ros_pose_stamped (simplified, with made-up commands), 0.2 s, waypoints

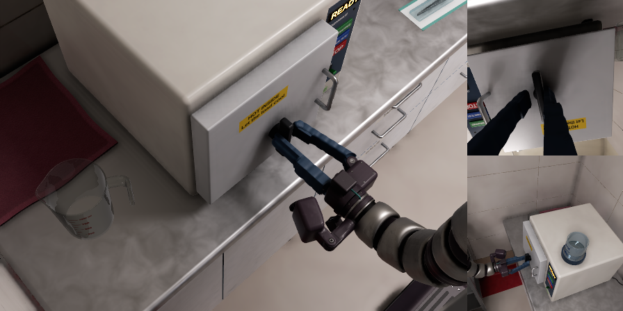R 618 309 1051, 100 1 1, -1 100 1, 31. Camera 266 785 2009, 35 -35 -87, -68 -73 2
pose: {position: {x: 0.6181, y: 0.3085, z: 1.0506}, orientation: {x: -0.001, y: 0.704, z: 0.008, w: 0.710}}
gripper: {position: 0.0311}

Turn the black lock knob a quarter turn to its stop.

pose: {position: {x: 0.6184, y: 0.3082, z: 1.0507}, orientation: {x: 0.001, y: 0.706, z: 0.010, w: 0.708}}
gripper: {position: 0.0342}
